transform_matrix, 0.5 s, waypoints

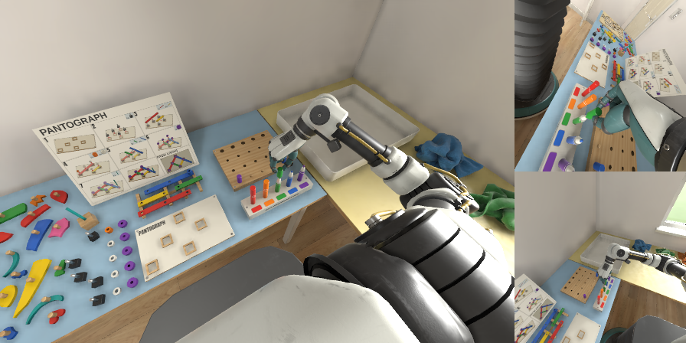R 362 -294 177, 0 0 -100, 18 98 0, 5, tips 15 34 124, 16 62 125, 6 45 63, -10 43 56, -22 42 51. Base. Head -29 54. Camera 68 -41 702, 50 -28 -82, -48 -88 1
matrix: -0.984 0.180 -0.003 0.362 0.180 0.984 0.002 -0.294 0.003 0.002 -1.000 0.177; gripper: 0.005; thumb: 0.015 0.034 0.124; index: 0.016 0.062 0.125; middle: 0.006 0.045 0.063; ring: -0.010 0.043 0.056; little: -0.022 0.042 0.051
base: 0.000 0.000 0.000
head: -0.503 0.934

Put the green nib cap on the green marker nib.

matrix: -0.984 0.180 0.006 0.361 0.180 0.983 0.038 -0.296 0.001 0.039 -0.999 0.147; gripper: 0.000; thumb: 0.016 0.044 0.121; index: 0.017 0.052 0.122; ring: -0.010 0.044 0.055; little: -0.021 0.041 0.051
head: -0.503 0.932
